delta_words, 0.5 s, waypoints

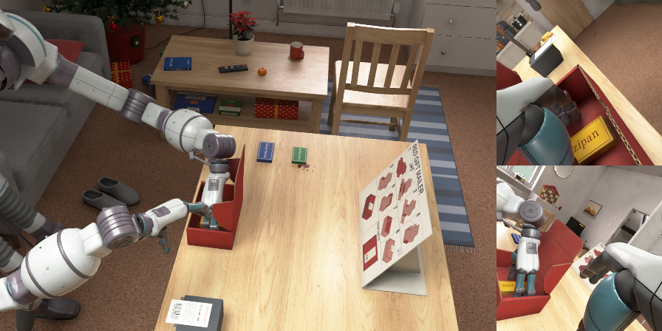R -155 1169 1103, 34 91 26, 71 -42 56, 119, tips 21 -14 152, 30 128 154, 6 130 154. L -83 1366 1334, 13 99 -5, 16 3 99, 85, tips 21 -4 153, 30 -110 155, 5 -110 155. Base. Camera 2161, 1 64 76, 100 -2 0

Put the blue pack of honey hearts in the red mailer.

R right 0 tipaway 0t500501500i501501500m500500500 L left 21 up 75 away 11 tipaway 0 close 1t500500500i500500500m500500500 B500500500
